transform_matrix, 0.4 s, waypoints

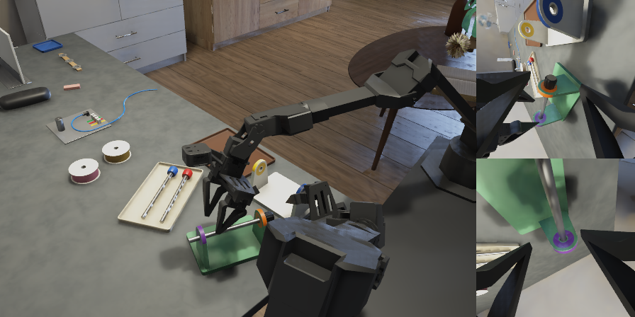R 402 95 97, 10 52 -85, -86 47 19, 66. L 279 -7 98, 81 -21 -55, -49 28 -83, 66. Camera -17 529 697, 51 -62 -60, -77 -63 0
right matrix: -0.498 -0.862 0.096 0.402 -0.713 0.471 0.519 0.095 -0.493 0.190 -0.849 0.097; gripper: 0.066
left matrix: -0.323 -0.490 0.810 0.279 -0.938 0.278 -0.206 -0.007 -0.124 -0.826 -0.549 0.098; gripper: 0.066

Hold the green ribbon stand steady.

right matrix: -0.496 -0.863 0.096 0.403 -0.715 0.468 0.519 0.096 -0.493 0.188 -0.849 0.097
left matrix: -0.320 -0.490 0.811 0.279 -0.939 0.277 -0.203 -0.007 -0.125 -0.827 -0.549 0.098; gripper: 0.050
